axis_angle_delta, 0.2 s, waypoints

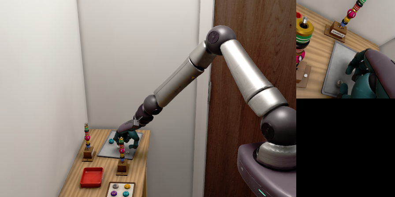R 423 -472 35, 0 1 -100, 78 -62 -1, 10, tips 18 29 106, 17 65 108, 6 43 74, -10 40 66, -22 39 59. Base. Camera 654 788 829, -23 -88 -41, -97 26 -2

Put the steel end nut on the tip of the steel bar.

position: -0.1 -0.5 -0.4; rotation: -0.93 -0.16 -0.33 0.2; thumb: 0.0 0.0 0.0; index: 0.0 0.0 0.0; middle: 0.0 0.0 -0.1; ring: 0.0 0.0 0.0; little: 0.0 0.0 0.0
base: 0.0 0.0 0.0
